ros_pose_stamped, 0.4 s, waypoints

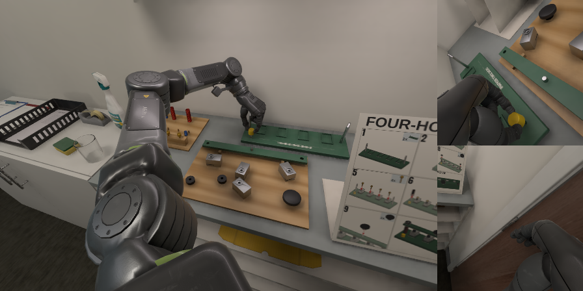R 347 -362 312, 0 0 -100, 100 0 0, 96, tips 15 -12 123, 21 106 124, 4 106 125, -13 107 122, -28 104 102. L 427 549 57, 0 0 -100, -46 89 0, 7, tips 15 -31 124, 15 -61 125, 7 -45 62, -10 -43 56, -22 -42 51. Base. Head 62 39. Camera 70 76 496, 31 69 -66, 88 -47 -7
right_pose: {position: {x: 0.3474, y: -0.3624, z: 0.3117}, orientation: {x: -0.707, y: -0.707, z: 0.000, w: 0.000}}
right_gripper: {position: 0.0960}
right_thumb: {thumb_x: 0.0150, thumb_y: -0.0120, thumb_z: 0.1231}
right_index: {index_x: 0.0211, index_y: 0.1056, index_z: 0.1242}
right_middle: {middle_x: 0.0039, middle_y: 0.1062, middle_z: 0.1253}
right_ring: {ring_x: -0.0125, ring_y: 0.1067, ring_z: 0.1216}
right_little: {little_x: -0.0282, little_y: 0.1044, little_z: 0.1022}
left_pose: {position: {x: 0.4266, y: 0.5495, z: 0.0570}, orientation: {x: 0.239, y: -0.971, z: 0.001, w: 0.001}}
left_gripper: {position: 0.0075}
left_thumb: {thumb_x: 0.0151, thumb_y: -0.0308, thumb_z: 0.1240}
left_index: {index_x: 0.0154, index_y: -0.0614, index_z: 0.1250}
left_middle: {middle_x: 0.0065, middle_y: -0.0450, middle_z: 0.0625}
left_ring: {ring_x: -0.0104, ring_y: -0.0434, ring_z: 0.0562}
left_little: {little_x: -0.0219, little_y: -0.0419, little_z: 0.0505}
base: {forward: 0.0000, left: 0.0000, turn_left: 0.000}
head: {pan: 1.085, tilt: 0.684}

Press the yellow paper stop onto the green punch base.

right_pose: {position: {x: 0.3471, y: -0.3629, z: 0.3116}, orientation: {x: -0.707, y: -0.707, z: 0.000, w: 0.000}}
left_pose: {position: {x: 0.4261, y: 0.5492, z: 0.0478}, orientation: {x: 0.239, y: -0.971, z: 0.003, w: 0.009}}
left_gripper: {position: 0.0000}
left_thumb: {thumb_x: 0.0161, thumb_y: -0.0430, thumb_z: 0.1207}
left_index: {index_x: 0.0169, index_y: -0.0488, index_z: 0.1211}
left_middle: {middle_x: 0.0065, middle_y: -0.0451, middle_z: 0.0625}
left_ring: {ring_x: -0.0106, ring_y: -0.0437, ring_z: 0.0561}
left_little: {little_x: -0.0213, little_y: -0.0409, little_z: 0.0510}
base: {forward: -0.0001, left: 0.0001, turn_left: 0.000}
head: {pan: 1.082, tilt: 0.683}
